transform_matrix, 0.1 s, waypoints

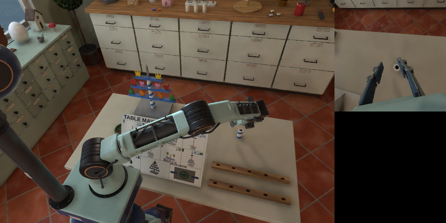R 552 -456 110, 45 20 -87, 39 -92 0, 50. Base. Camera -293 -397 1065, 64 25 -72, 29 -95 -8
matrix: 0.802 0.394 0.450 0.552 0.341 -0.919 0.196 -0.456 0.491 -0.004 -0.871 0.110; gripper: 0.050
base: 0.000 0.000 0.000

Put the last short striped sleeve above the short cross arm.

matrix: 0.805 0.351 0.479 0.549 0.301 -0.937 0.180 -0.477 0.512 -0.001 -0.859 0.099
base: 0.000 0.001 0.000
